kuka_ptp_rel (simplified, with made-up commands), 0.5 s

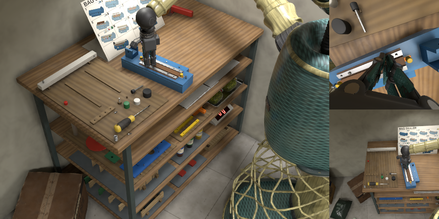R joints 135 59 34 114 -75 -70 -155, 643 -395 81, -5 -1 -100, 26 -96 0, 7. Torso joints 579. Base. Camera 601 1130 1276, -1 -71 -70, -100 1 0

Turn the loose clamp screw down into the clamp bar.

PTP_REL {A1 1.78, A2 -1.08, A3 -2.50, A4 -0.15, A5 2.55, A6 2.47, A7 32.26}
GRIP(0.0)
SET_torso({t1 -1.3})
